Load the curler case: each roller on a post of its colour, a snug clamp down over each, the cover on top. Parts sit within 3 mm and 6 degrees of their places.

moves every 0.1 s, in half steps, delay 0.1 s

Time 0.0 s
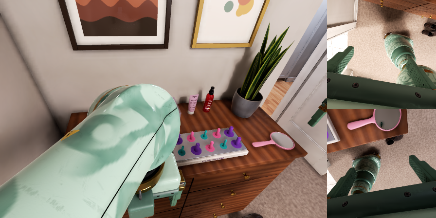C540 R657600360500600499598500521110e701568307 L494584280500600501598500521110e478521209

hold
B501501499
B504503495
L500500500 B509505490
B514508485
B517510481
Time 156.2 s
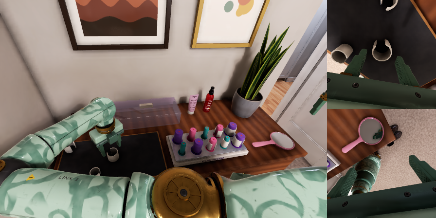C540 R670600372500600500599500490110e696568309 L454643352500600500571500571060e433576283

hold
L502500500
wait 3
L502508498
L502518498
L502528498
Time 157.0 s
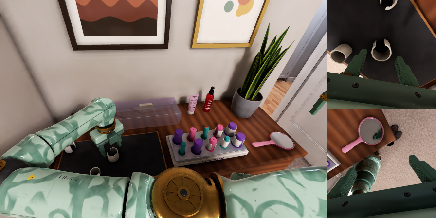C540 R670600372500600500599500490110e696568309 L454644352500600500571500571060e434576284

L500534500
L500528500
L500518498
L500508498
L500502500
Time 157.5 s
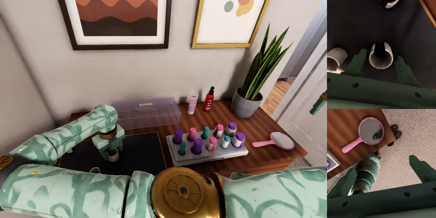C540 R670600372500600499599500490110e696568309 L455651352500600500571500571060e434577285

hold
L500500500500500500460
L500498498500500500460
L500498498500500500460
L500498500500498500490
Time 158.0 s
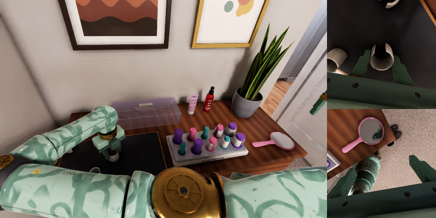C540 R670600372500600499599500490110e696568309 L454651352500600500571500571044e434577286

L500488500500500500490
L500468500500500500490
L500442498
L500418498
L514412500
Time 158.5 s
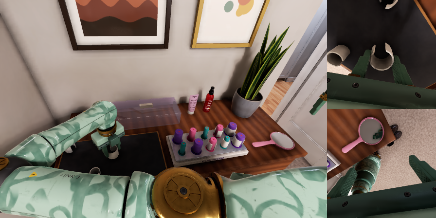C540 R670600372500600499599500490110e696568309 L455644352500600500570500571044e434576284

L540422505498502500500
L566442507498506502500
L588462509500514500500
L600480509500518500500
L602492507498516500500
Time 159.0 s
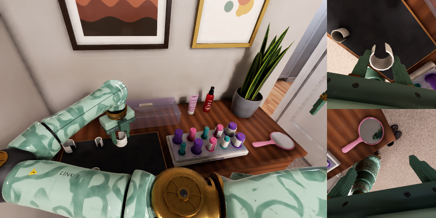C540 R670600372500600499599500490110e696568309 L468626353500600500574500567044e434575290

L602496509500514498500e520490574
L604498510500514498500e526486575
L602498509500514498500e533486579
L602500509500514498500
L604500510500514498500
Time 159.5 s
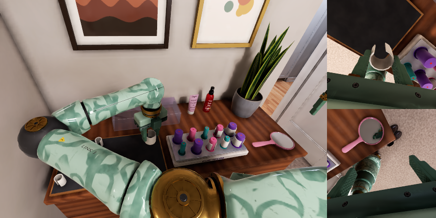C540 R670600372500600499599500490110e696568309 L497625356500600500583500556044e441572311

L604500508500514500500
L602498509500514500500
L602500509500514498500
L602502509500514498500
L598504511500516498500
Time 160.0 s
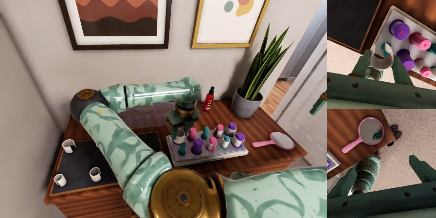C540 R670600372500600499599500490110e696568309 L526625359499600500590501544044e459569334

L581506510500512498500
L558508506502506498500
L532506503
L512502500500500498500
hold
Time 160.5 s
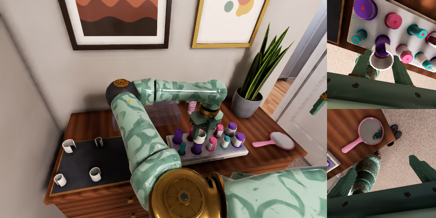C540 R670600372500600499599500490110e696568309 L545627361499600500593500536044e475569345

L498500500
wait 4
L498500500
hold
hold
hold
L502504498
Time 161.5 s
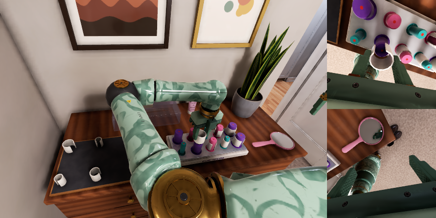C540 R670600372500600499599500490110e696568309 L545627361500600500593500536044e475569345

L504508499
L502516498
L500524498
L500530500
L500538500
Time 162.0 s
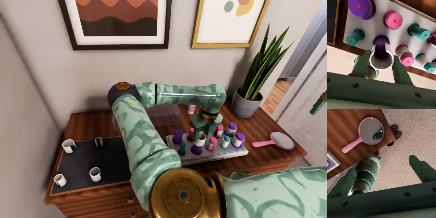C540 R670600372500600500599500490110e696568309 L546631361500600500593500536044e475572346

L500552500
L500558500
L500556500e498546498
L500550500e500540498
L500538500
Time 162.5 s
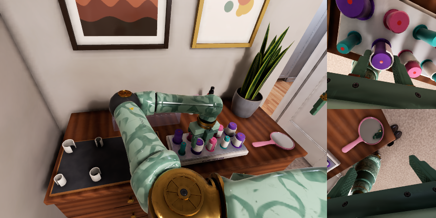C540 R670600372500600500599500490110e696568309 L546641361500600500593500536044e476579346

L500528500
L500522500
hold
hold
L500512500
L500506500498500500513
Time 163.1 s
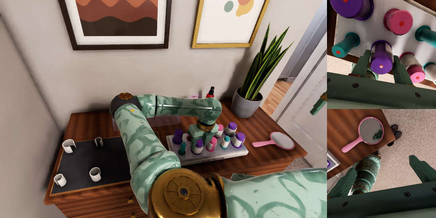C540 R670600372500600500599500490110e696568309 L546644361500600500593500536044e476581346

hold
hold
hold
L500492498
L500474500
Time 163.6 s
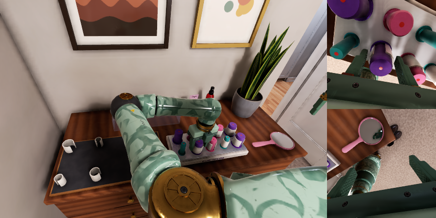C540 R670600372500600500599500490110e696568309 L546645361500600500593500536057e476581346

L498454500
L498436498
L494426497
L475438492500494500500
L452458486500488500494
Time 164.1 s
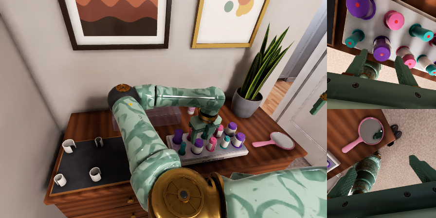C540 R670600372500600499599500490110e696568309 L545631361500600500593500536057e475572346

L427478477500480500500
L407490472500470500500e421498440
L398496468500468502500e413508426
L396500466500468502500e415506414
L396500466500468502500e421506405
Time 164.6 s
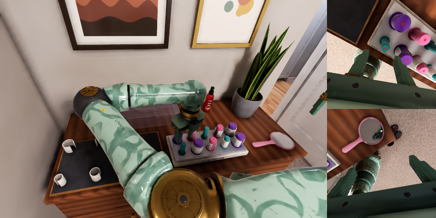C540 R670600372500600499599500490110e696568309 L524625355500600501583499555051e456569331

L396500466498470502500
L396500468498470502500
L396500468500470502500
L396500468500468500500
L396500468500468500500
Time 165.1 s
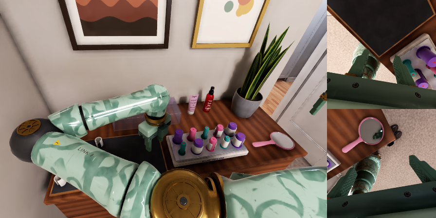C540 R670600372500600499599500490110e696568309 L496624346500600500564499577051e438572302

L394500468500470502500
L394502468498470502500
L394502470498468502500
L394502470500468502500e502516417
L398512468500468502500e506520428
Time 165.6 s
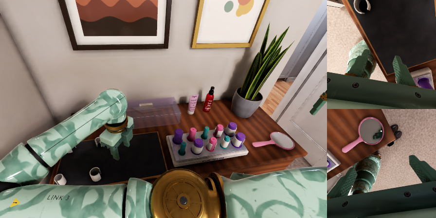C540 R670600372500600499599500490110e696568309 L467625337501600500538499593051e433577273

L405526472500468502500e510520441
Re500502498 L426552479500478502500e509522457
Re500500498 L450574485500488502500e509524473
L473568491e506518489
L489550496e503514494
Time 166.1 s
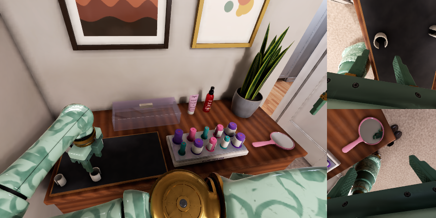C540 R670600372500600500599500490110e696569309 L445636330501600500515500599051e436583258

L496526499
L498508500
hold
hold
L502510498
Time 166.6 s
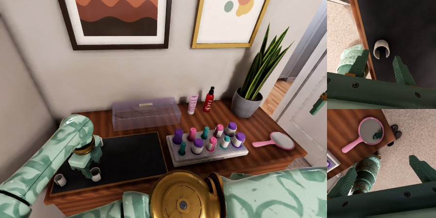C540 R670600372500600500599500490110e696569309 L443643329500600500515500599051e436585257

L502520500
L502528500
L500534500
L500528500e502512502
L500518500
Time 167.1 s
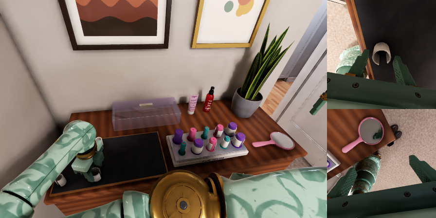C540 R670600372500600500599500490110e696569309 L444650329500600500515500599051e436586258

L500510498
hold
hold
L500498500500500500460
L500498500500500500460
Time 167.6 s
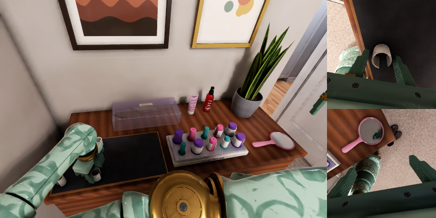C540 R670600372500600499599500490110e696569309 L444652329500600500515500599050e436587258

L500500500500500500463
hold
L500496500
L500476498
L500452498
L502426500e498484502
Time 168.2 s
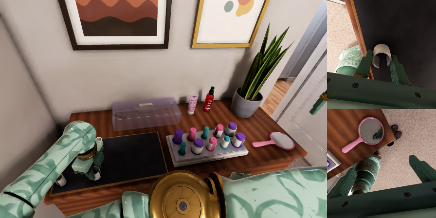C540 R670600372500600499599500490110e696569309 L444648329500600500515500599036e436586258

L508410503e496484510
L530416513498504500500
L556432526498508500500
L579456538500516500500
L592476544500524500500
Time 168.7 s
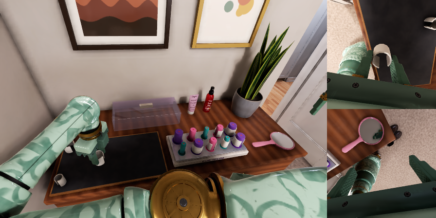C540 R670600372500600500599500490110e696568309 L453627334500600500520500598036e435580263

L595488547500524500500
L595496547500522500500
L597498547500522498500
L597500547500522498500
L597500547500520498500
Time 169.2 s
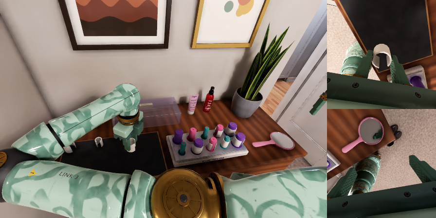C540 R670600372500600500599500490110e696568309 L479625347499600500541501591036e434575288

L597500547500520498500e534480607
L597498547502520498500
L597498549502522500500
L597500549500522500500
L597500549500520498500
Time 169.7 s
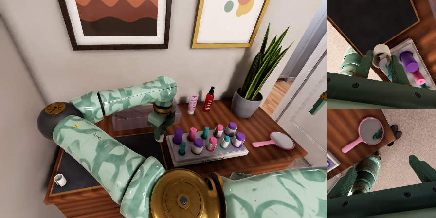C540 R670600372500600500599500490110e696569309 L507625361499600499558501581036e445570318

L597500549502522498500
L597500549502522498500
L595500547502524498500
L590504544502524498500
L567508536502514498500
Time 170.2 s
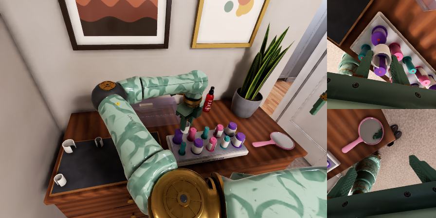C540 R670600372500600500599500490110e696569309 L534625374499600499575501567036e467568340

L543508524
L520504512
hold
L498500502
hold
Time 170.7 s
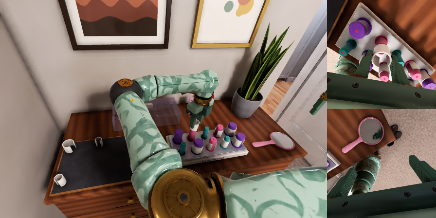C540 R670600372500600500599500490110e696569309 L542627378500600500577500564036e477569347

hold
hold
L498504500
L498508500
L498516500
L500524500
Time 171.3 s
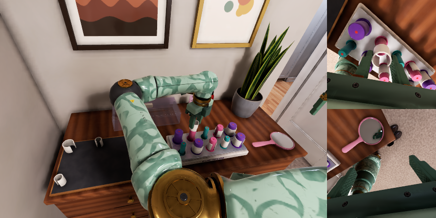C540 R670600372500600499599500490110e696569309 L542628378500600500577500564036e477570347

L500532498
L500538500
L500550500500502500500
L500554500
L500550500
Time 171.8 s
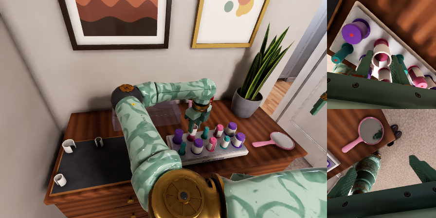C540 R670600372500600500599500490110e696569309 L542636378500600500577500563036e477575347

L500544500
L500534500
L500524500
L500520500
hold
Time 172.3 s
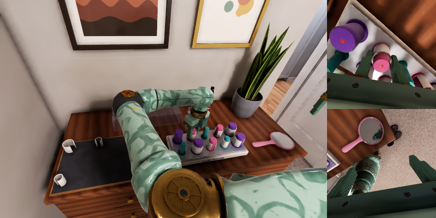C540 R670600372500600500599500490110e696569309 L542643378500600501577500563036e478579347

hold
L500514500
L500506500498500500513
hold
L500504500
hold
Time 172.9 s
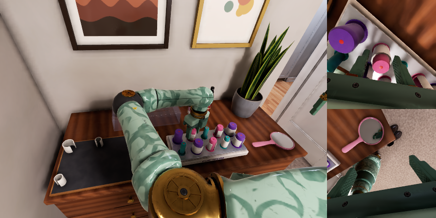C540 R670600372500600499599500490110e696569309 L542644379500600500577501563049e478579347

L500492498
L500476500
L498456500
L498436500e492470497
L494428497
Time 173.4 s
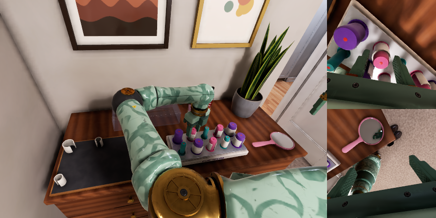C540 R670600372500600499599500490110e696569309 L541639379500600500577500563049e477576347

L470440495
L442460494500500500494
L416478492
L400492489500502500500
L395498488
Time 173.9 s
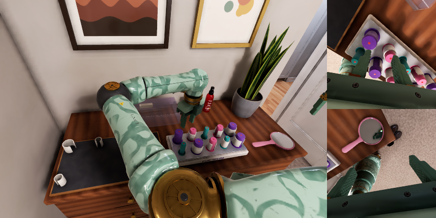C540 R670600372500600499599500490110e696569309 L530625377500600500578500563043e467570341

L394498490
L394500490500502502500
L395500488
L395500488
L394500490
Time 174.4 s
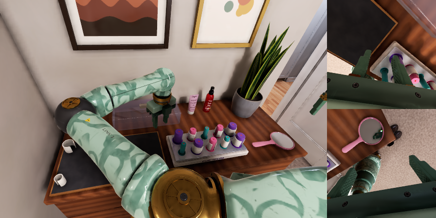C540 R670600372500600499599500490110e696569309 L500625374500600501579499562043e449572323

L394500490498502502500
L395500488
L396500490500502500500
L396498490
L394498490
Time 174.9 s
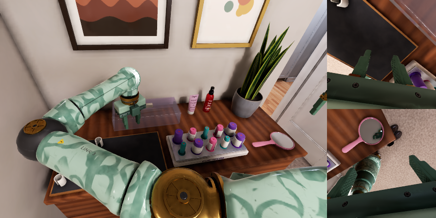C540 R670600372500600500599500490110e696569309 L471625371501600500580499561043e439574306

L394502490500502502500
L398512491
L404526490
L426552491
L452572496
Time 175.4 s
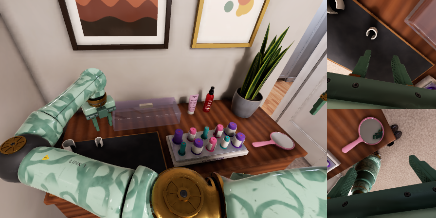C540 R670600372500600500599500490110e696569309 L442628368501600500580500560043e436575296

L476566498
L494548499
L500526500
hold
hold
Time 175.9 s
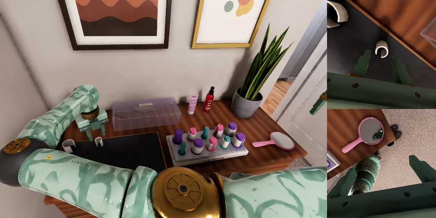C540 R670600372500600499599500490110e696569309 L435643367500600500580500560043e436577296

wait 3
L502498498
hold
L502500500
hold
hold
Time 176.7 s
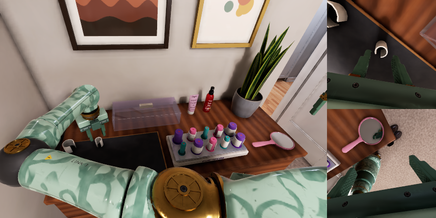C540 R670600372500600500599500490110e696569309 L435643367500600500580500560043e436577296

L500508498
L498520498
L498530500
L500532500
L500528498
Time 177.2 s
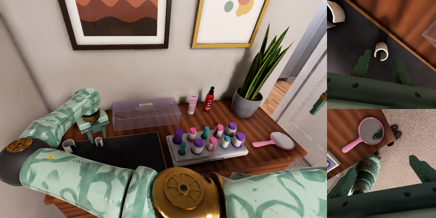C540 R670600372500600500599500490110e696569309 L435647367500600500580500560043e436577297

L500520498
hold
L500502500
hold
L500498500500502500460
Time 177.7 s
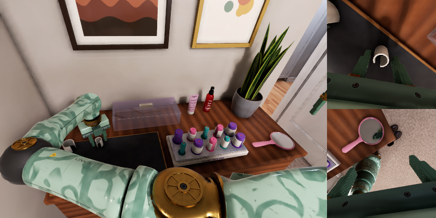C540 R670600372500600500599500490110e696569309 L435651367500600500580500560043e436578298

L500498498500502500460
L500498498500500500471
L500500500
L500488500
L500468500
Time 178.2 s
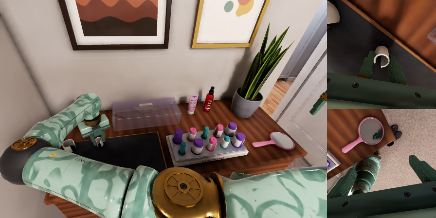C540 R670600372500600500599500490110e696569309 L435651367500600500581500559028e436578298

L500442498
L500420498
L514412500
L538422504500500500500
L564440507500504500500
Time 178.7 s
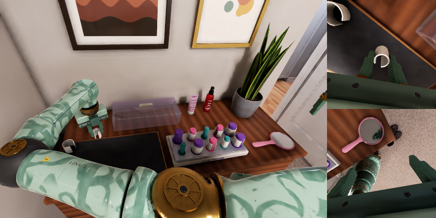C540 R670600372500600500599500490110e696569309 L436635367500600500581500559028e436576295

L586460509500508500500
L598478511498510500500
L600490511498510500500e510492538
L602498509500510498500
L602498509500510498500
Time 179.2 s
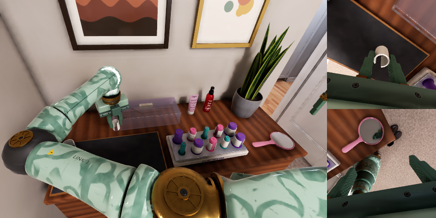C540 R670600372500600499599500490110e696569309 L459625370499600500584501553028e437574302

L602500509500508498500
L602500511500508498500
L602500509500510500500
L602500509500510500500
L600498509500508498500
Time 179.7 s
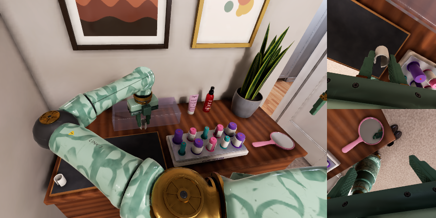C540 R670600372500600499599500490110e696568309 L488625373499600500589501546028e444574317

L600498511500508498500
L602498511500508498500
L602500511500508500500
L600500509500510500500
L600498509500510498500
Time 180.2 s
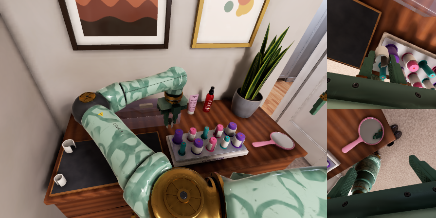C540 R670600372500600500599500490110e696568309 L516625377499600500592501539028e459572334

L602498509502508498500
L602500511502508498500
L600502511500510498500
L596502510500510500500
L580504508502508500500
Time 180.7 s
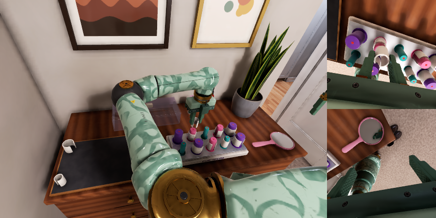C540 R670600372500600500599500490110e696568309 L545625380500600499595500530028e480571348

L556508506502504498500
L530508503
L510504500
hold
hold
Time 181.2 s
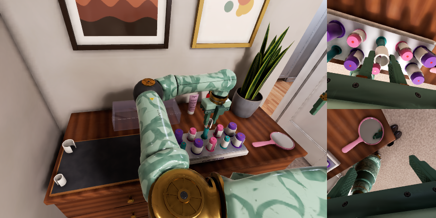C540 R670600372500600499599500490110e696568309 L558627382500600500596500527028e493571352

hold
hold
L498498500
hold
L498498500
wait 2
L500506500
L500512500
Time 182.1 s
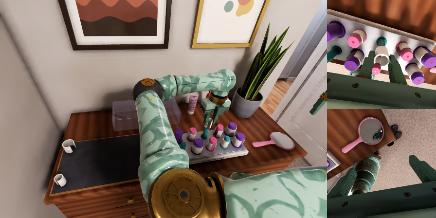C540 R670600372500600499599500490110e696569309 L558627382500600500596500527028e492571352

L498518500
L498524498
L500530498
L500538500
L500548500
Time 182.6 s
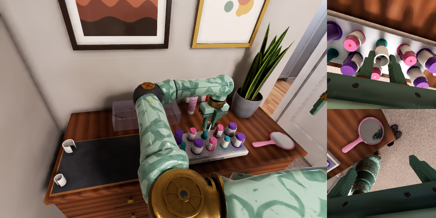C540 R670600372500600500599500490110e696568309 L558633382500600500596500527028e492575352

L500552500
L500548498
L500542498
L500532498
L500522498
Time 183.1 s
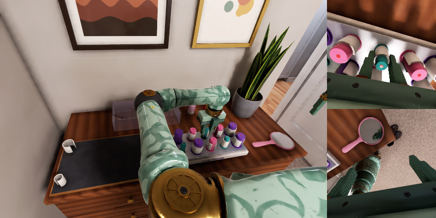C540 R670600372500600500599500490110e696569309 L558644382500600501596500527028e493582352

L500520498
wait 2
L500514498
L500508498498500500513
L500506498
hold
